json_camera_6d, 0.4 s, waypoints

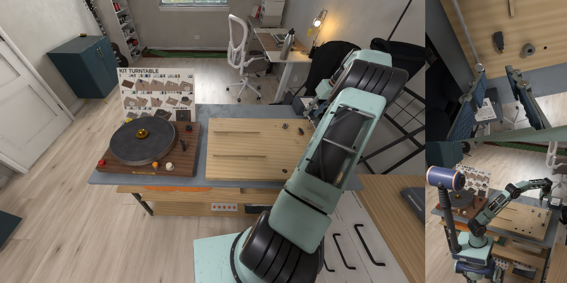R 498 -146 804, 0 47 88, -100 1 -1, 40. Base. Camera 640, 0 -67 -74
{"arm": {"position": [0.498, -0.146, 0.804], "rotation": [0.010, 0.882, -0.472, -1.000, 0.008, -0.005], "gripper": 0.040}, "base": [0.000, 0.000, 0.000]}

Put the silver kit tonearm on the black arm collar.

{"arm": {"position": [0.538, -0.137, 0.824], "rotation": [-0.021, 0.890, -0.456, -1.000, -0.015, 0.017], "gripper": 0.040}, "base": [0.000, 0.000, 0.000]}
